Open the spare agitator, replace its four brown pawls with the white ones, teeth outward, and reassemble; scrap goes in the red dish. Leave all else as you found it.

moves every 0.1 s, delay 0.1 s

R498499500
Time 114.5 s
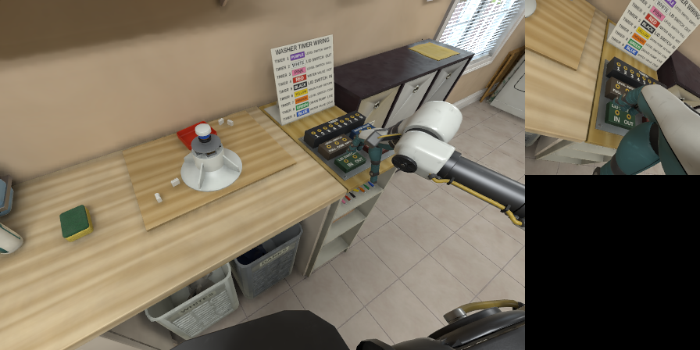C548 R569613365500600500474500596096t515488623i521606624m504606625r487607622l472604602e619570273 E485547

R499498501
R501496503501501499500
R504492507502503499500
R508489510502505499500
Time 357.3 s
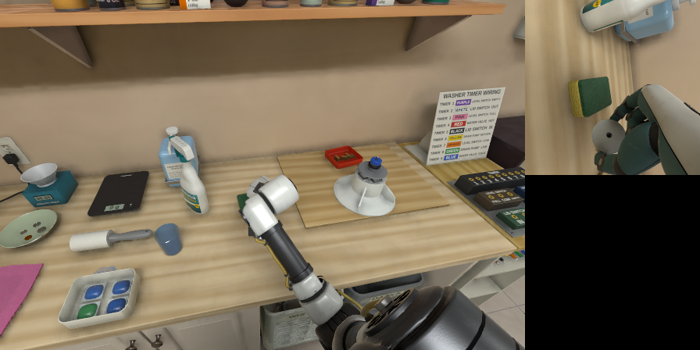C540 R507638378535583544422500562028t515517624i515574625m506545563r490543556l478542551e543632285 E465540

R535519488521496484500
R531521489518496486500
R521522492511497491500
R511522496505499496500
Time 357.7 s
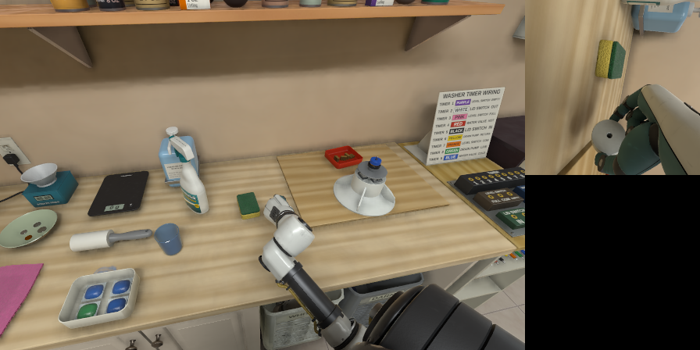C540 R521645375547559566418500558028t514516624i515574625m506545563r490543556l478542551e558633267 E465540

R503516499
R500511500
R499504500
R499501500
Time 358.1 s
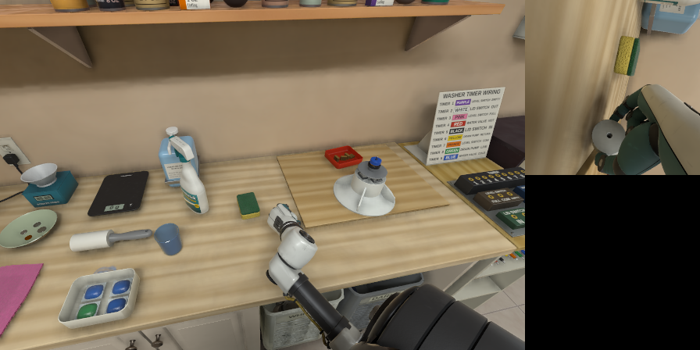C540 R523652374548556568418500558028t514516624i515574625m506545563r490543556l478542551e561633263 E465540

hold
hold
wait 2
R498500501
hold
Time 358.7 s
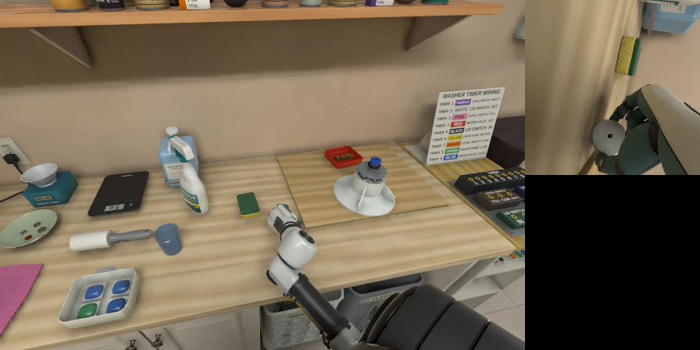C540 R523652375548556568418500558028t514516624i515574625m506545563r490543556l478542551e561633263 E465540

hold
Rt503514499i501488498
hold
Rt504515498
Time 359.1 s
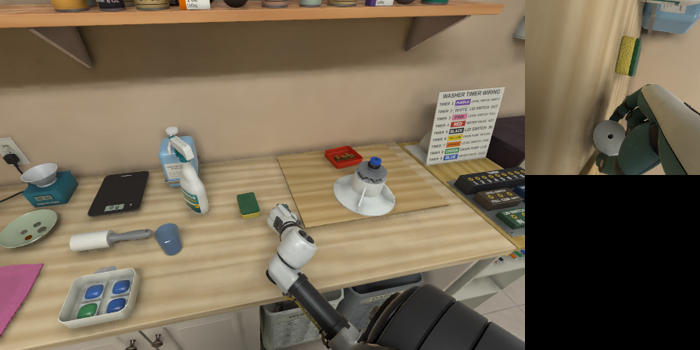C540 R523652375548556568418500558028t513516624i515573625m506545563r490543556l478542551e561633263 E465540

R498499499t503513498i501490498
R497499498499500501500t503511499i501491499
R496499497498500501500t503510499i501492499
R496499496498500501500t503509499i501493499
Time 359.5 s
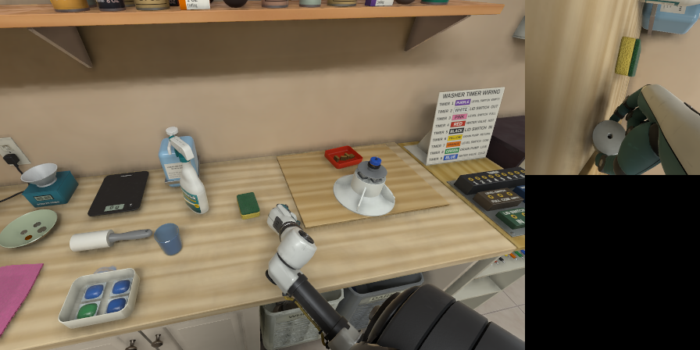C540 R523652374547557567418500558028t513516624i515574625m506545563r490543556l478542551e561633263 E465540

R495499495498500502500
R495499495498500502500t503508499i501493499m500500501r500500501
R495500494498500501500i501494499l501499501
R495501495498500501500m500500502r500500501
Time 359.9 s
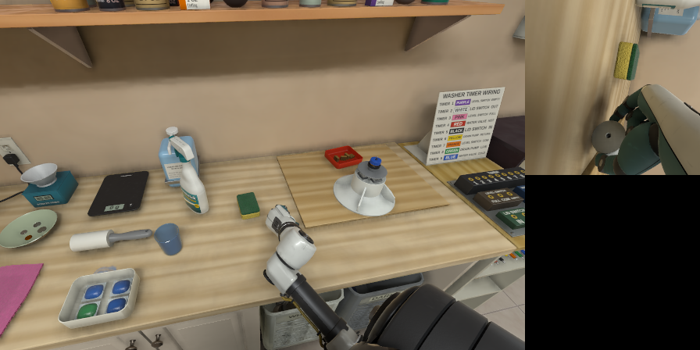C540 R521652372546560566418500558029t514516624i515574625m506545563r490543556l478542551e560633262 E465540

R496501496r500500501
R498500498499500501500l500500501
hold
Rt502507500
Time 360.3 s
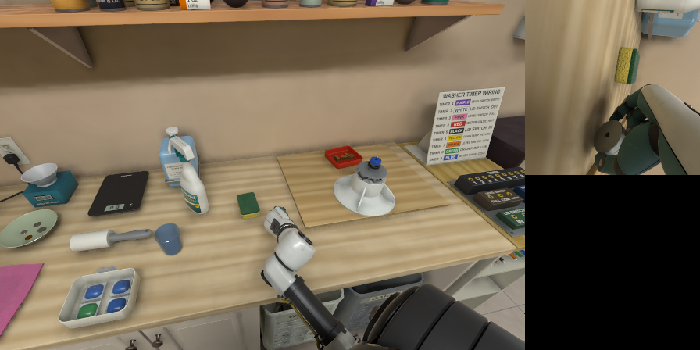C540 R520652371545562564418500558028t515517624i515574625m506545565r490542558l478541552e559633261 E465540

Rm500499501r500500501
R498500500
R497501498499500500500
R496501496498500501500
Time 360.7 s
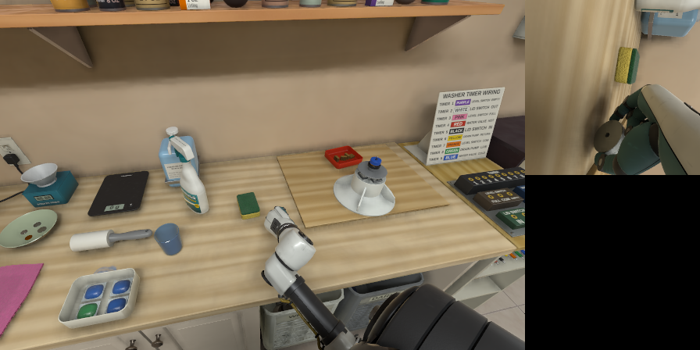C540 R520652371545562564418500558028t515516625i515574625m506544566r490542559l478541553e559633261 E465540

R496502496
R496503496498500501500
R497504497498500502500
R497503497498500502500
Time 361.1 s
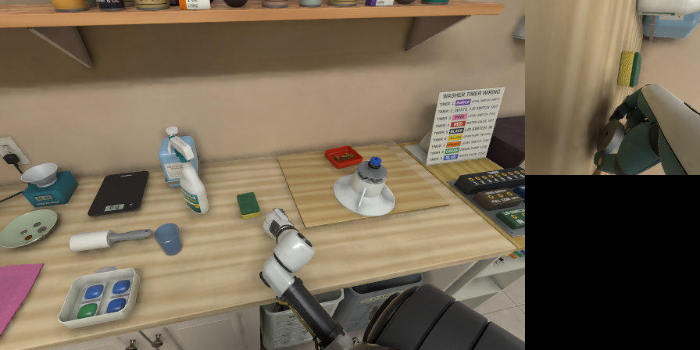C540 R519654369544564563418500558027t516517625i515574625m506544566r490542559l478541553e557634260 E465540

R497502498498500501500
R497501498498500501500
R498500499
R499500499
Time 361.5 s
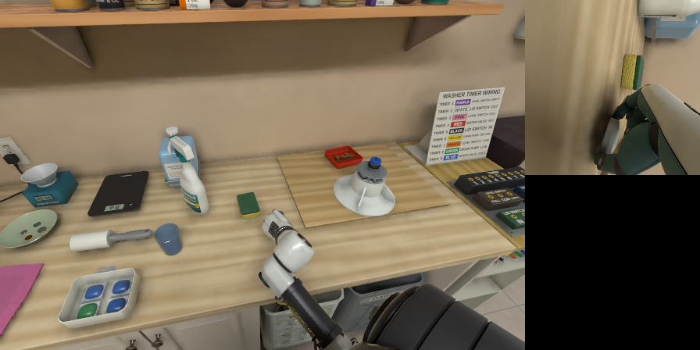C540 R518655368543567561418500558027t515517625i515574625m506544566r490542559l478541553e557634259 E465540

hold
hold
R499498500t501503500i500497500
R499497500t501500500i500499500
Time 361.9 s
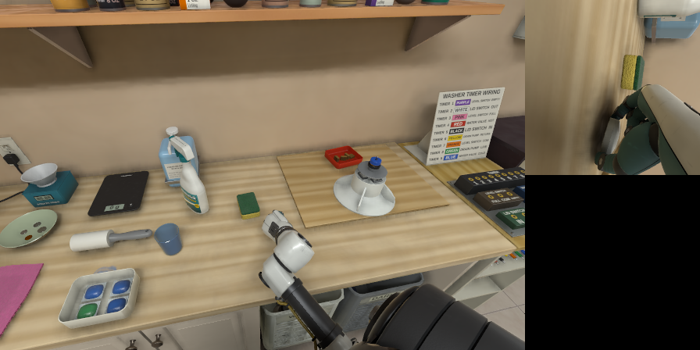C540 R518655368543567561418500558027t514517625i515574625m506544566r490542559l478541553e557634259 E465540

Rt500498500i500502500
Rt500496500i500504500
Rt500492500i500509500m500500502r500499502l500500501
Rt500494500m500500505r500499504l500500503
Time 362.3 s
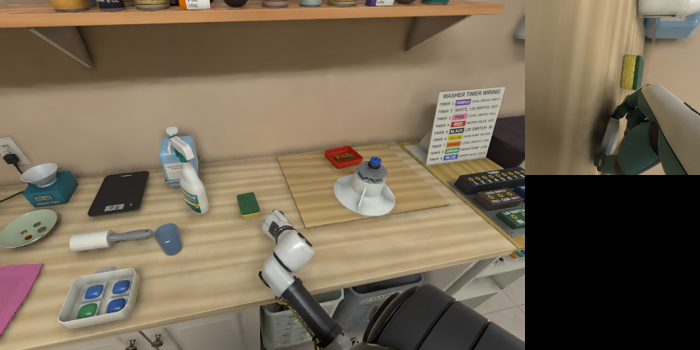C540 R518655368543567561418500558032t515514625i515578625m506544566r490542559l478541553e557634260 E465540

Rm500500506r500499505l501498505
Rm500500505r500499504
R499494499t500501500m500500503r500499503l501499503
R499488499t500501500l500500502
